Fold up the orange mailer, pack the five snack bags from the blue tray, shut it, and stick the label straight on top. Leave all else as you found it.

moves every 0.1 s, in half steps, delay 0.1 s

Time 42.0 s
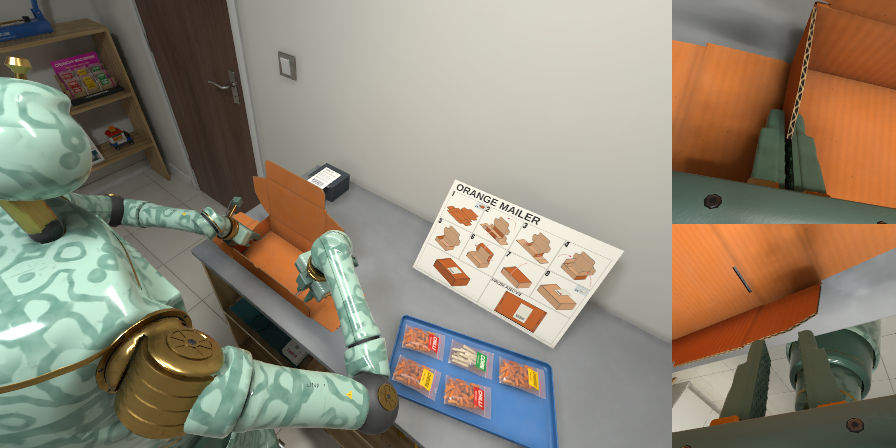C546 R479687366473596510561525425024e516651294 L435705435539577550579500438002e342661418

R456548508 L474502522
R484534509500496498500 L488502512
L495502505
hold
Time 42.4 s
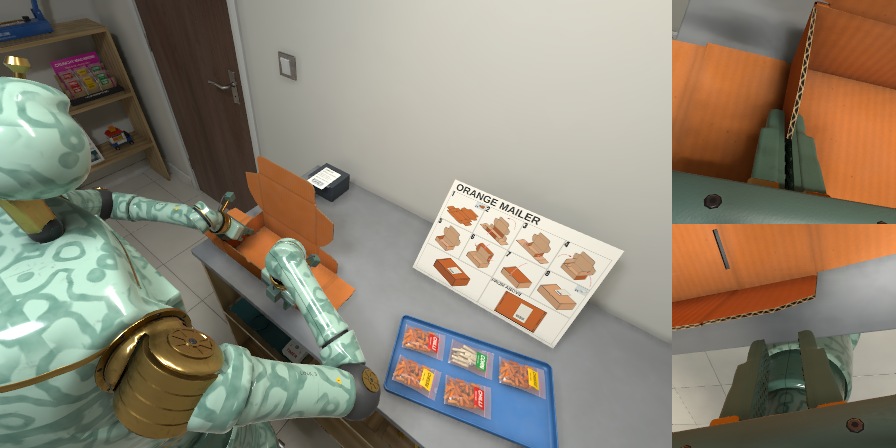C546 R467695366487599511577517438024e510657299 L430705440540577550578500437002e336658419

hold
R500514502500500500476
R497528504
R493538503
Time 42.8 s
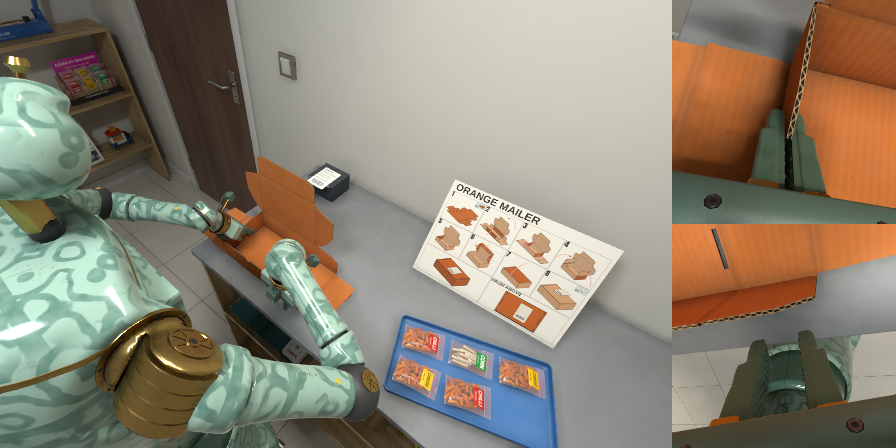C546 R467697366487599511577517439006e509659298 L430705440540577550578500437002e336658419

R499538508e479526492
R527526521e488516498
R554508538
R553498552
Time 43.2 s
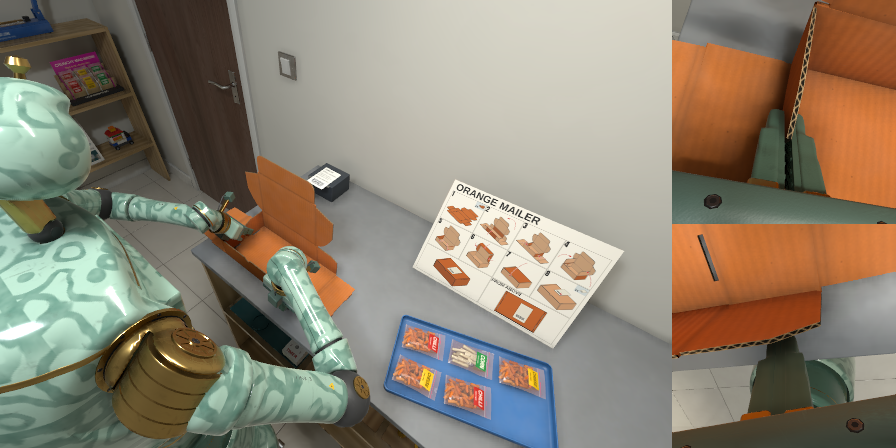C546 R468704368487599511577517439000e506662298 L430705440540577550578500437002e336658419

R533498563
R509498571
R491498572500502500500
R470498564495502505500
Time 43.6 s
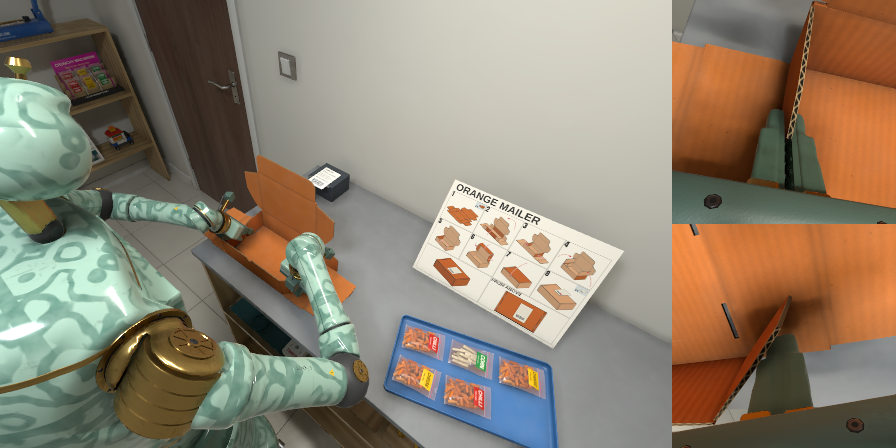C546 R476704381486599510577517439000e505661307 L430705440539577551579500438003e336658419

R452498552486500512500
R435498535481500517500e461492570 L500502498500502500500
R430498518478500518500e461494556
R437498501481500515500e473498536
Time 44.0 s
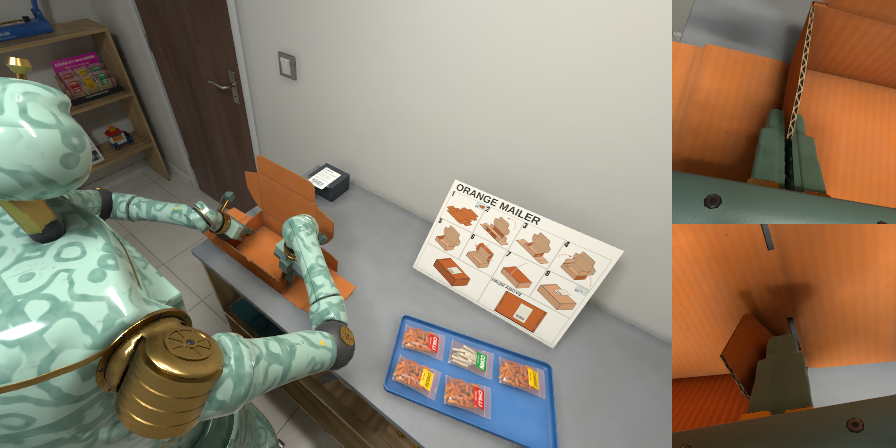C546 R467704392479598501576517437000e499659322 L430705440540577550578500438003e336658419

R451498491488500510500
R472500489493500507500
R492498499500500502500
R516494523512500492500
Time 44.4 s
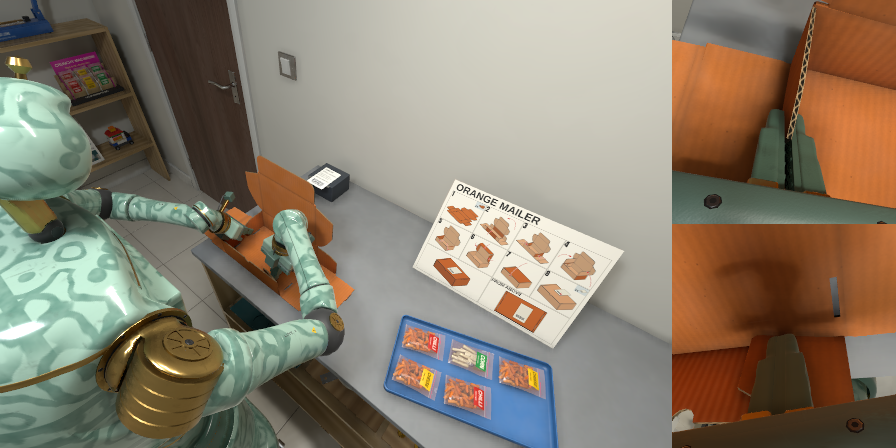C546 R457704391471595491574516435000e495658327 L430705440540577550578500437002e336658419

R537488543523500484500
R566486540535502486500
R591488523541502497500
R605494493538502513500 L502502498
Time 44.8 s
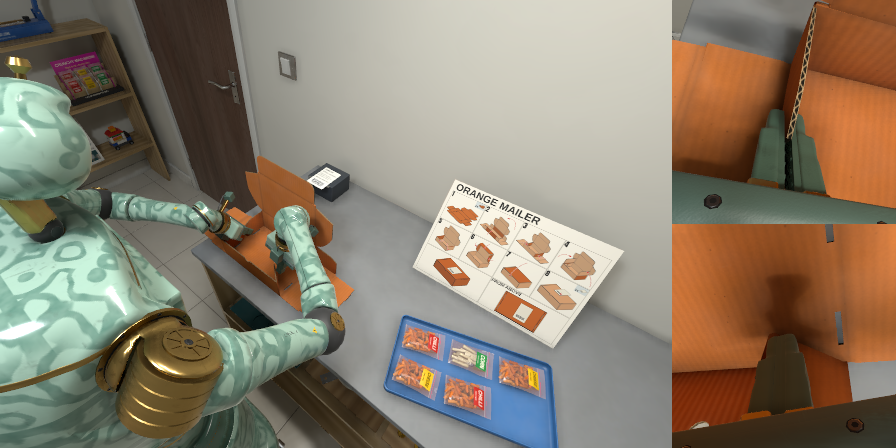C546 R464702398478598505575520437000e496658326 L429705440540577550578500437002e336658419

R605498468532502526500
R605502460530502534500e525520397
R606502466532500538500e513516417
R609504483532500538500
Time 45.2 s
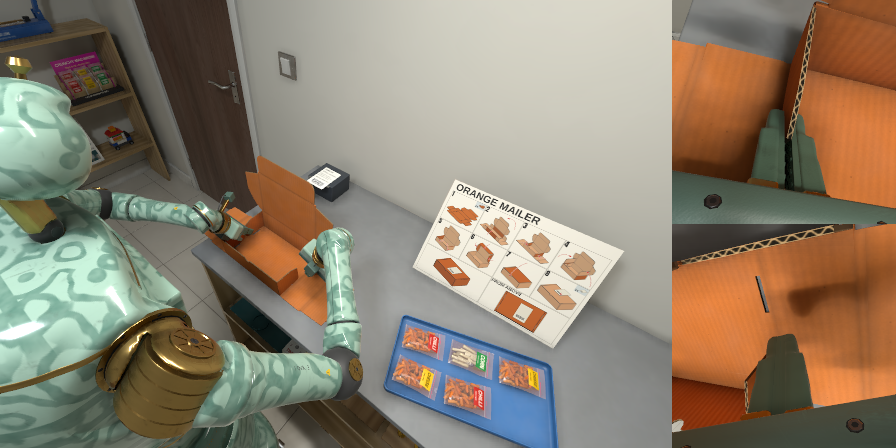C546 R486701393464589529569547445000e504663306 L430705440540577550578500437002e336658419

R607504505530502536500
R585506548523502529500
R550506582517500519500
R496504591508500510500
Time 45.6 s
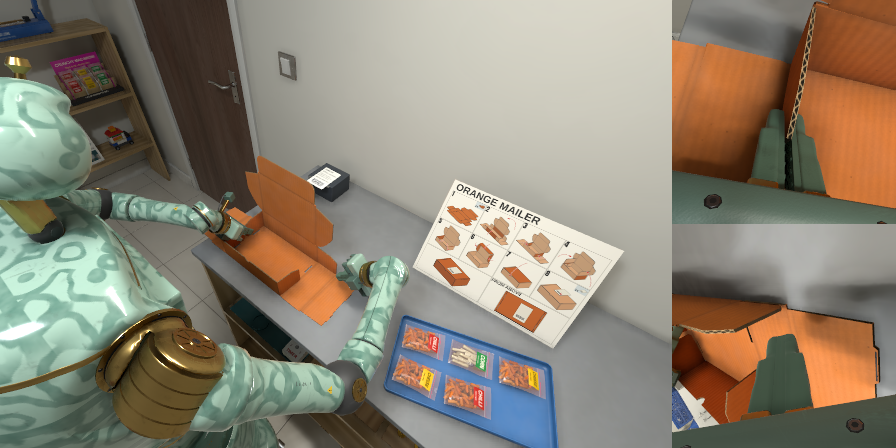C546 R507702394443569546553573457000e505662305 L430705440540577550578500438002e336658419

R457504571
R450502519
R461496470501500496500
R457496447505500495500
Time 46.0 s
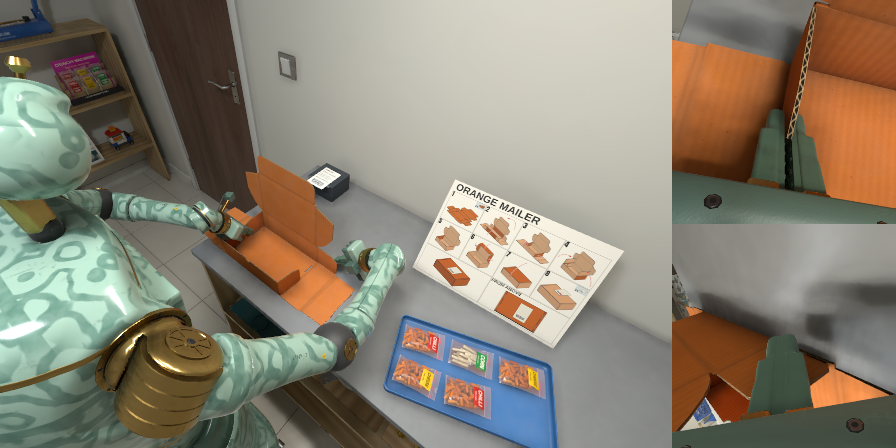C546 R503703408440564548550577460000e501659318 L430705440540577550578500438002e336658419

R443496453508500489500
R432500471511502461500
R431500487515508430500
R437498501510512425500e481524462
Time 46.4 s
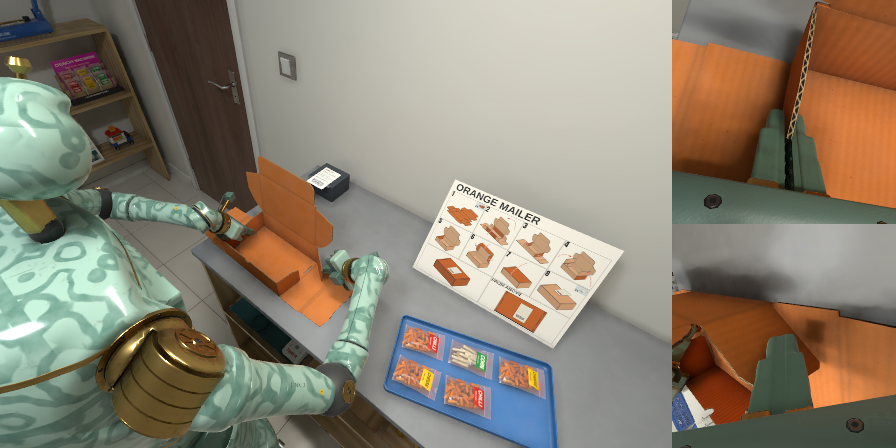C546 R493703399450569552559571463000e499668301 L430705440540577550578500437002e336658419

R451496513499516437500
R462498521490520443500
R465500524486524445500
R467498537487520457500
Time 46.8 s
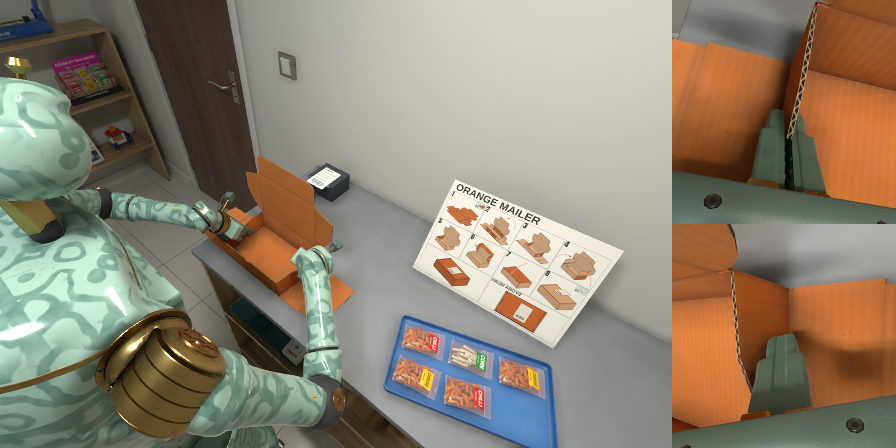C546 R482702401494583556582536456000e494672300 L430705440540577550578500437003e336658419

R468498555492512476500
R478500563496506491500
R494502558
R501500537
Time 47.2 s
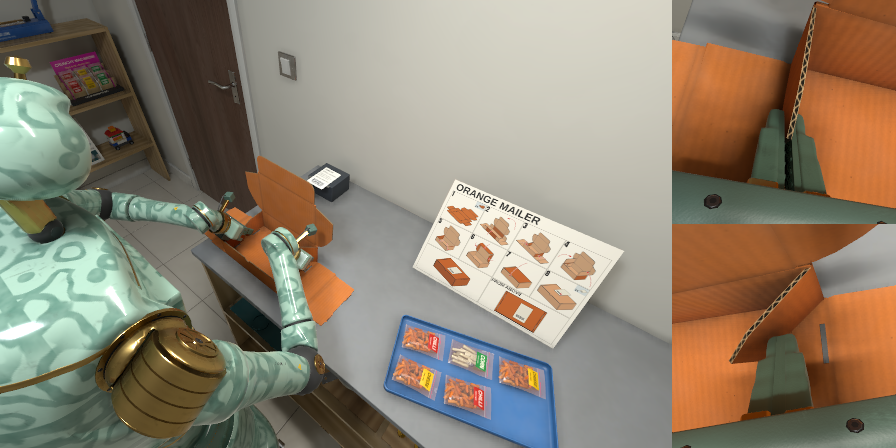C546 R476702411517585550582515445000e484673316 L430705440540577550578500438002e336658419

R501500514
R488498488493498507500
R468494464481498515500
R457472445473500524500
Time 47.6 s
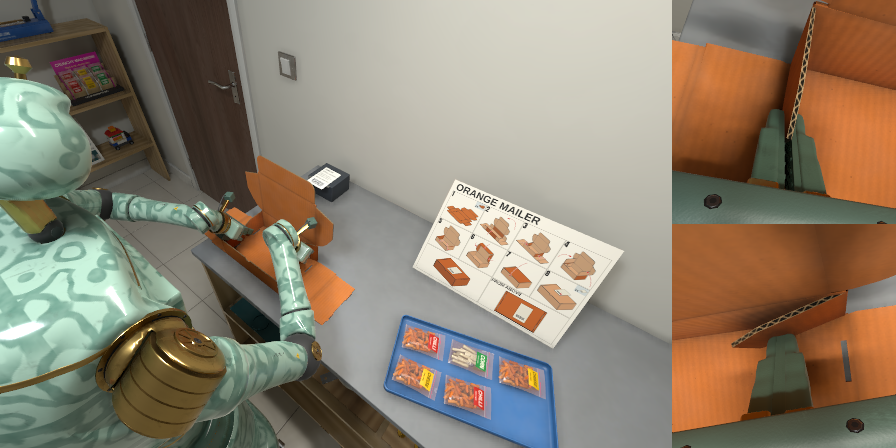C546 R476702415516586548582515445000e483672320 L430705440540577550578500438002e336658419

R455444435470500529500
R477418439476496532500e504490513
R509404451488494532500
R546420449496494532500 L500502500498500498500
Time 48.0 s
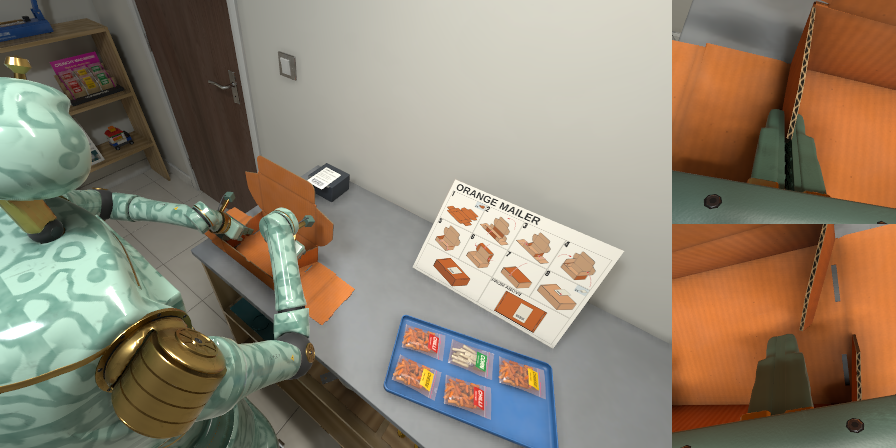C546 R468692403498595532579522443000e480672321 L430705440540577550578500438002e336658419

R571452436498496534500e568486449 L500502500497500495500
R585478426501496537500e558498425 L500502500495500493500
R589494423503496537500e546502417 L500502500493500493500
R591508425506498534500e531506418 L498502500494500491500
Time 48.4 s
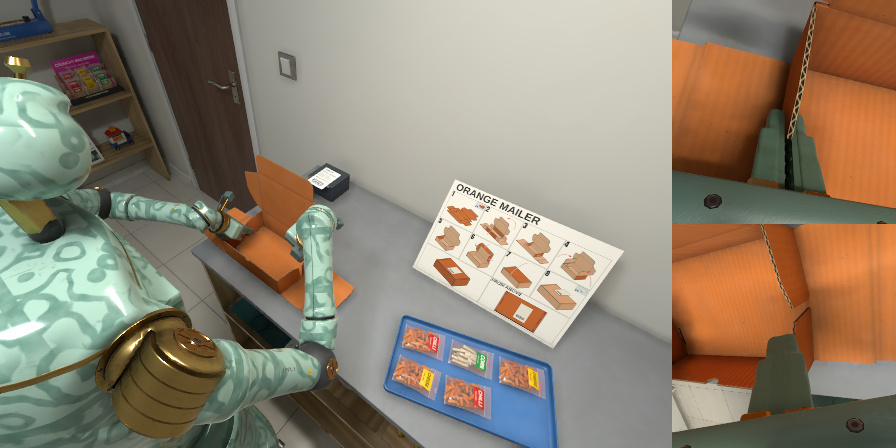C546 R480680390474591531573540445000e493669312 L430705440542577549578497438002e335657419

R592520431511498530500e514510425 L498502500495500493500
R593532436513498527500e501512437 L500502500497500495500
R592538440516500523500e497510451
R578556449515502519500e485514469
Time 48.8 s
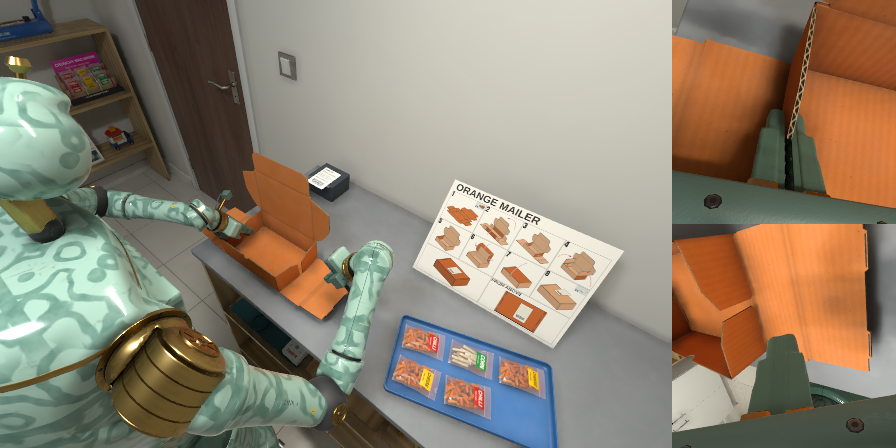C546 R500684375453580537563560450000e496671297 L429705440545576546578492438002e333656419

R560578462512502514500e473520491
R530586481507500507500e466522510
R505576497e466520518
R495550503e475514516
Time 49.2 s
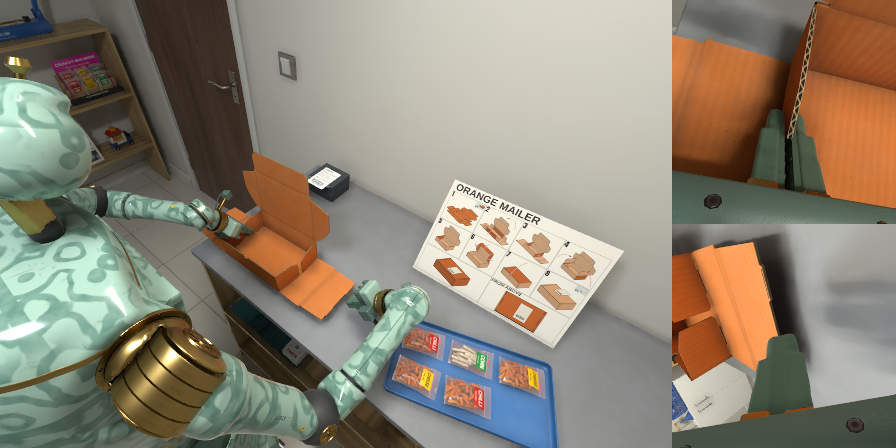C546 R512699367445570544555571456000e492675294 L429705440545576546578492438002e333656419

R496522501e486506508
hold
R500500500500500500500
hold
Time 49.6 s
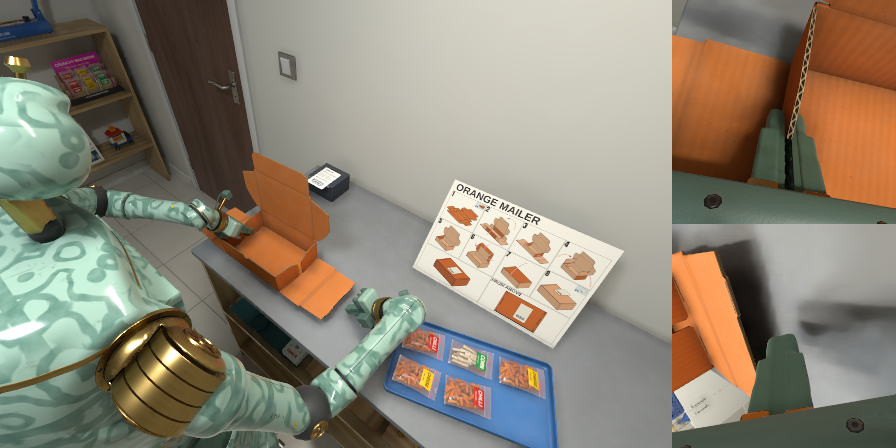C546 R512705367445571544555571456000e488677296 L429705440545576546578492438002e333656419

hold
R490502508
R478508520
R468506531
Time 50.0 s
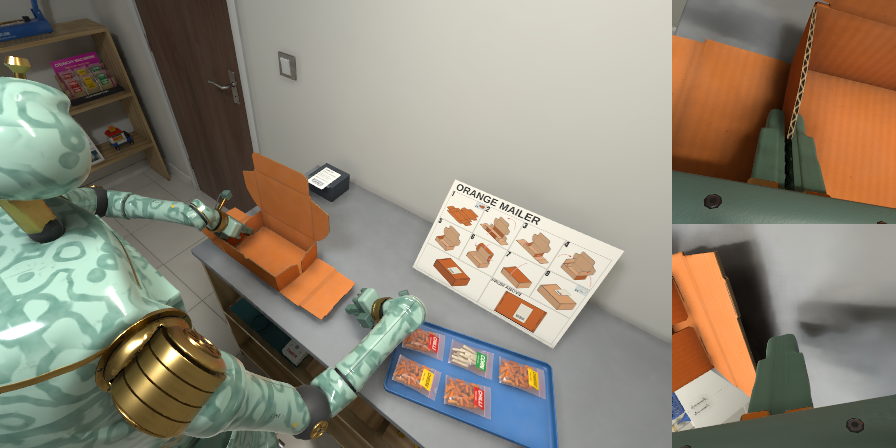C546 R511705368445570544555571456000e488677296 L429705440545576546578492438002e333656419

R461498534502500502500
R464478530503500505500e483506513 L500502500502500500500
R467454525505500507500e495502507 L500502498505500505500
R465438526507500507500e501498504 L502502498507500507500
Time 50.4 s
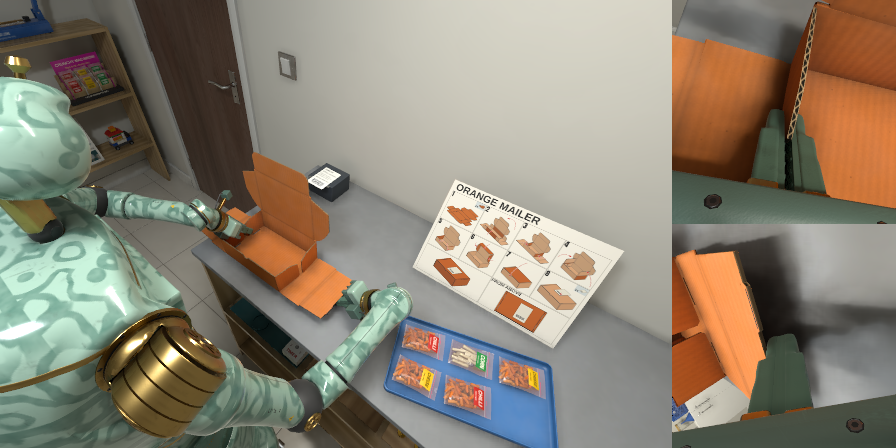C546 R504705374444569545554572457000e484678299 L429705440545576546578492438002e333656419

R460436529508500510500e501498508 L503502496507500507500
R467452525506500509500 L502502498505500505500
R483476513
hold
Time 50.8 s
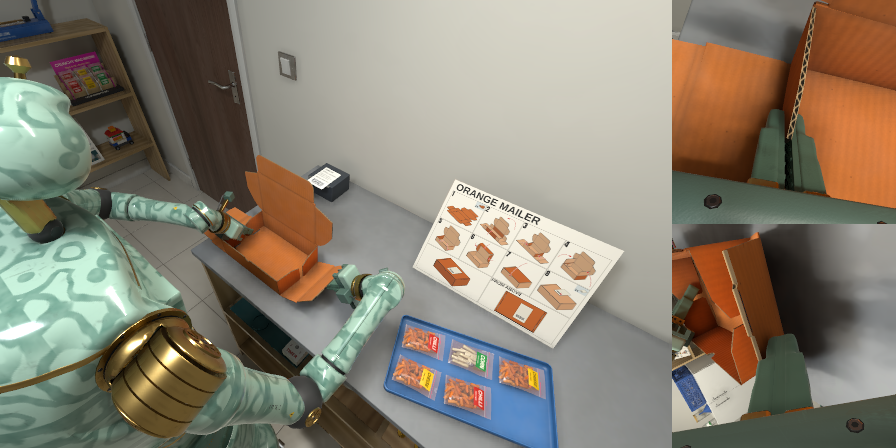C546 R497693380440564548550577460000e484678301 L430705440540577550578499438002e336658419

hold
R498500502502500500540
R493498507504500503540
R483496513505500507540
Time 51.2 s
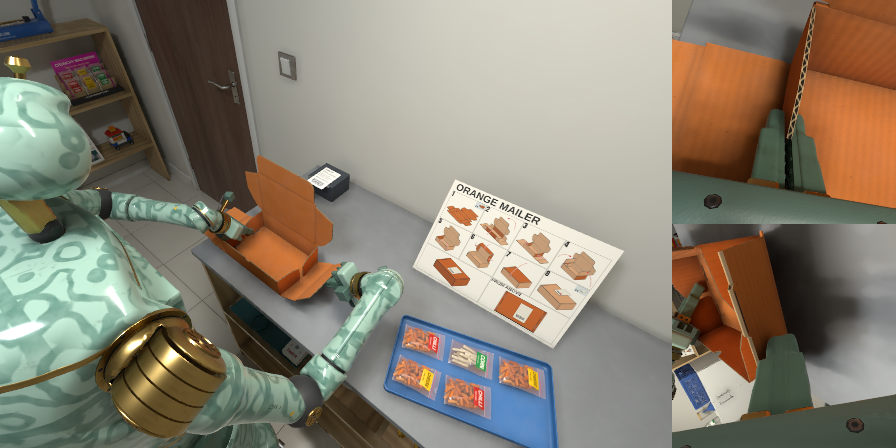C546 R496692380440563549549578461000e484678301 L430705440540577550578500438002e336658419

R472494521506500509520 L500502498500500500500
R462496528508500512500
R455500535508500512500e460510527
R448500541508500510500e453510534
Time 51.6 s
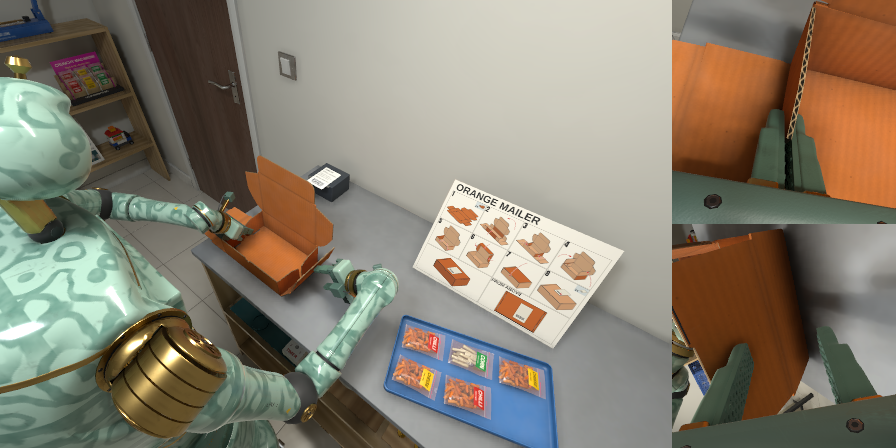C546 R491691384436557552544582464050e481679303 L430705440540577550578500438002e336658419

R441498546505500505500e453508534
R438498548e459504533
R453498536492500490500e475498528
R472498521484500479500e494494519
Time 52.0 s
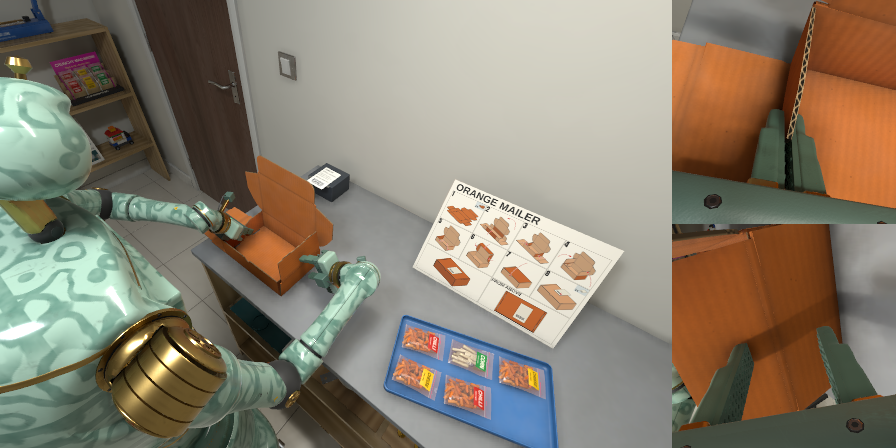C546 R480691394433552554540586468051e472680310 L430705440540577550578500437002e336658419

R484500511479500470500e505492515
R486504508478500465500e507492518
R488506508480500464500
R493508507482500462500
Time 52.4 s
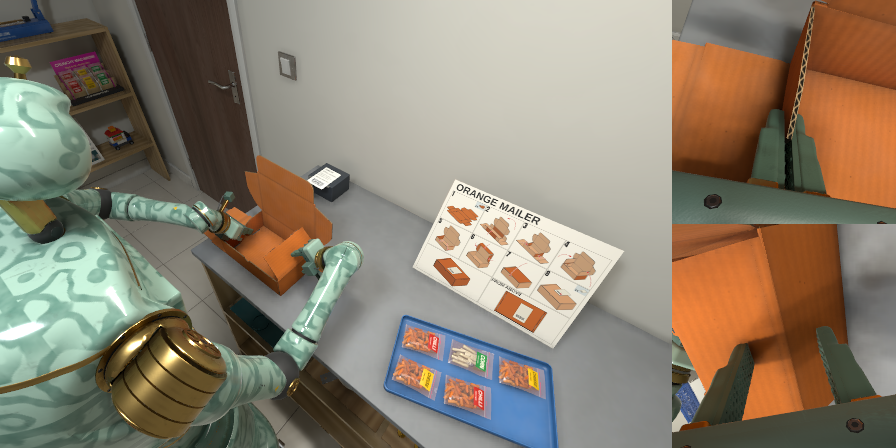C546 R476691397445570545555571457050e472679314 L429705440540577550578500437003e336658419

R495512505487502461500
R497516504489504459500
R497520504493504460500
R499522504496506457500
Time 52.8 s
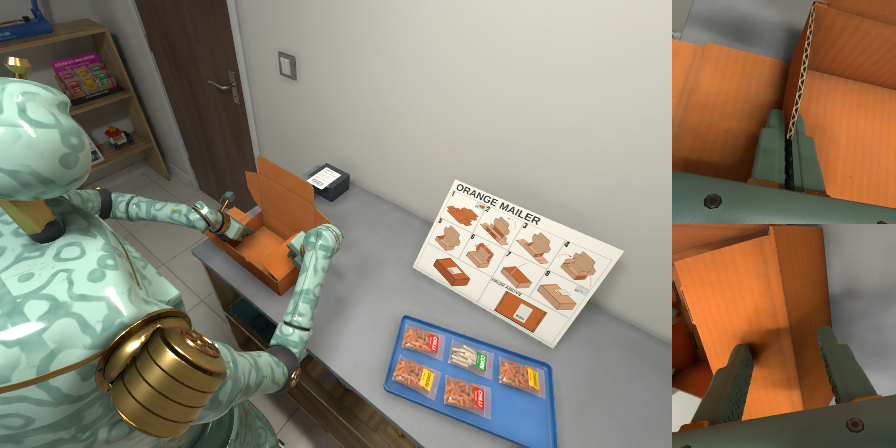C546 R474693398468587538571548449050e472678316 L429705440540577550578500437003e336658419

R501532504498512443500
R503540507502516431500
R505538507508518432500
R508532503512516445500
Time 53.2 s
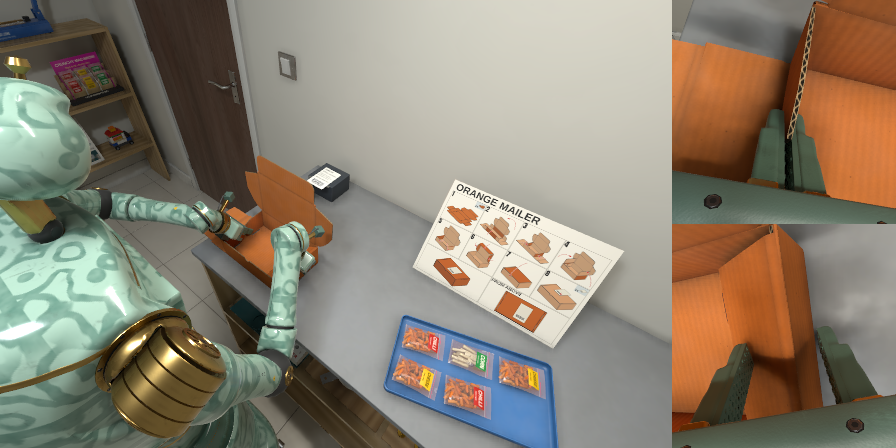C546 R474698399507592538580518443051e468680314 L429705440540577550578500438003e336658419

R519522493513510464500
R527518485511504482500
R523510488
R513504494503500496500
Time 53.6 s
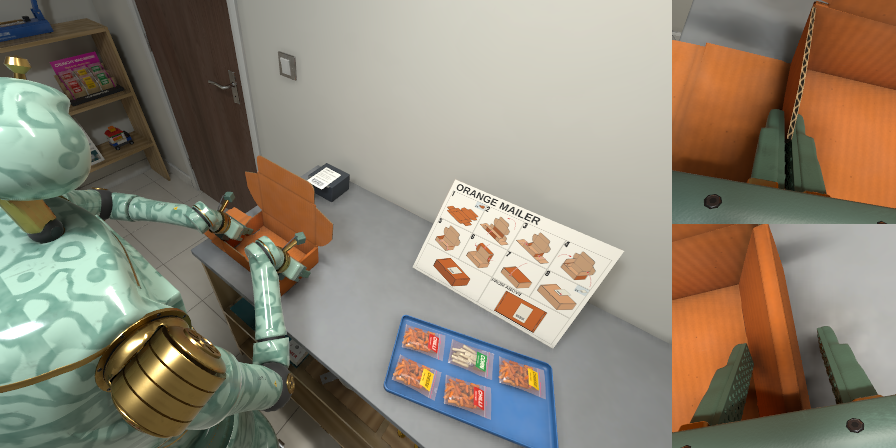C546 R477703399535583544578501438051e470682307 L429705440540577550578500438003e336658419

hold
hold
R502502498498500500460
hold
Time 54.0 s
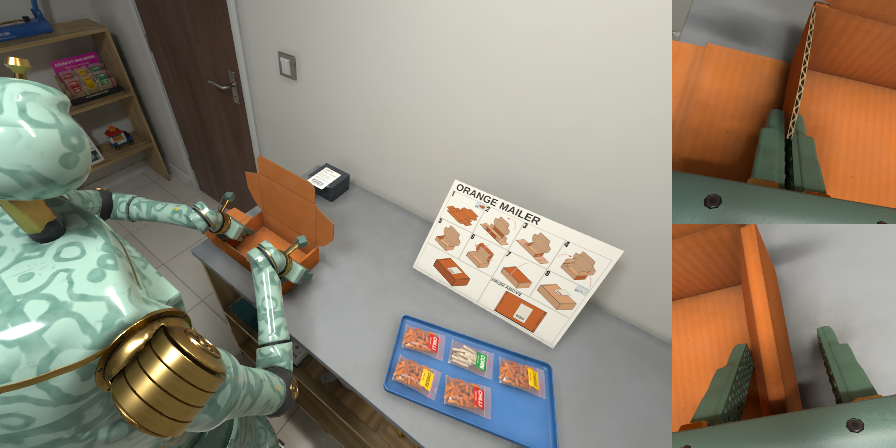C546 R478704398536582546578501438051e471682306 L430705440540577550578500438002e336658419

hold
hold
hold
hold
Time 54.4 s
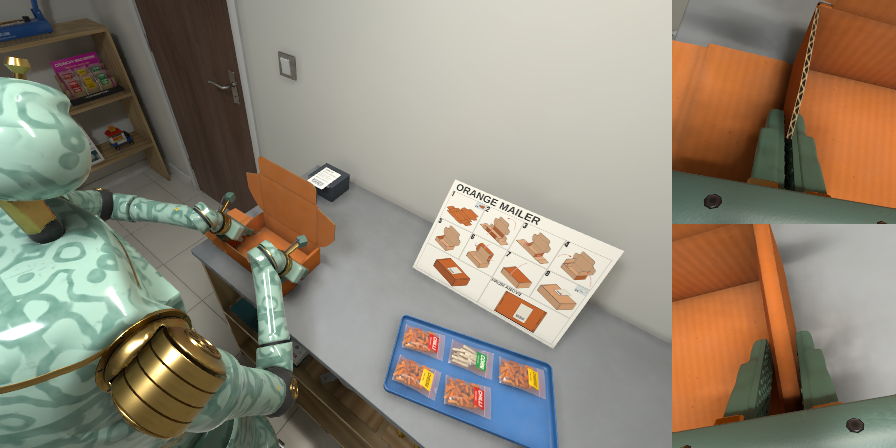C546 R478703399534582546578502438019e471682306 L430705439540577550578500438003e337658419

R507508497
R507512497
R507518497e509498497
R507522497e511498496
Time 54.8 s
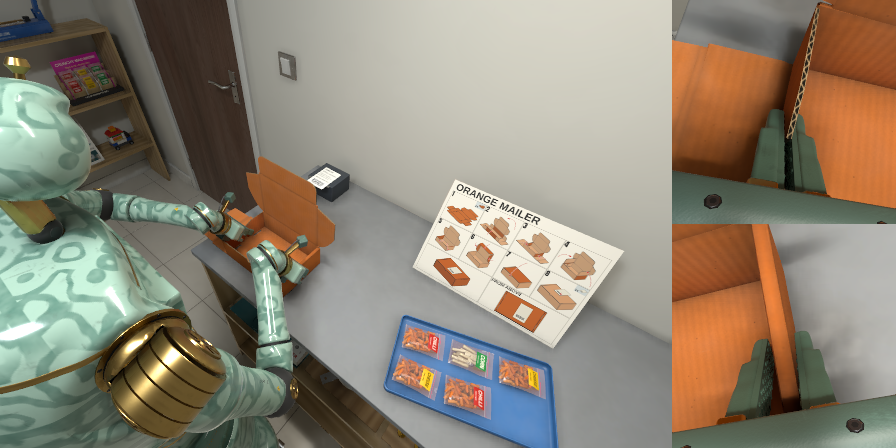C546 R478703399534582546578502438018e471682306 L430705439540577550578500438003e337658419

R507528497
hold
hold
hold
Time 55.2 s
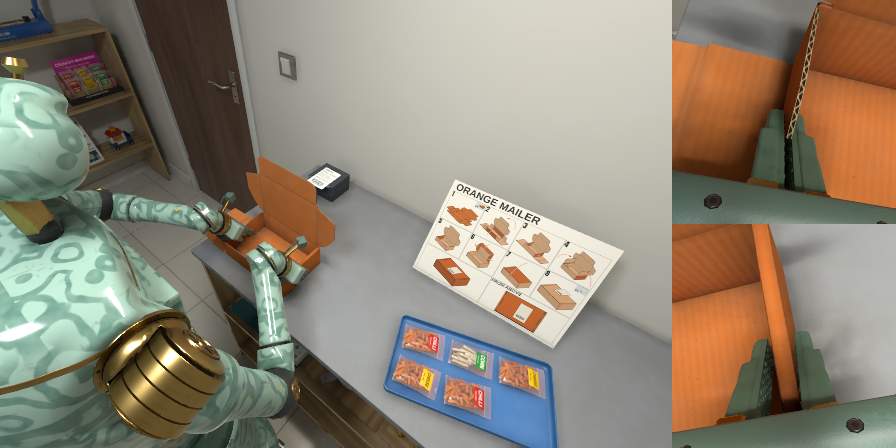C546 R478703399535581548578502438018e472681305 L430705439540577550578500438003e337658419

R502528498
R500528502
hold
R500526502
hold
